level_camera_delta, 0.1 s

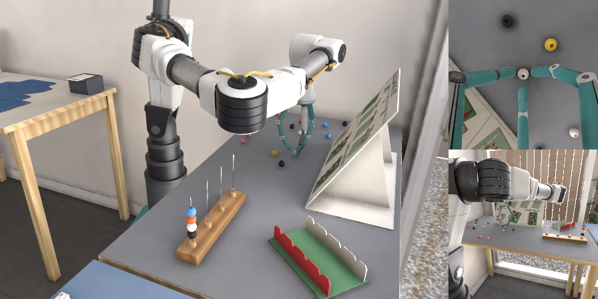R 219 451 978, 0 100 0, -9 0 100, 28, tips 0 -20 199, 17 10 199, -18 10 200. Base. Camera 1283, 0 43 91, 100 0 0

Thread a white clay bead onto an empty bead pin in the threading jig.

R500517500500500500501t500500500i500500500m501499500 B500500500
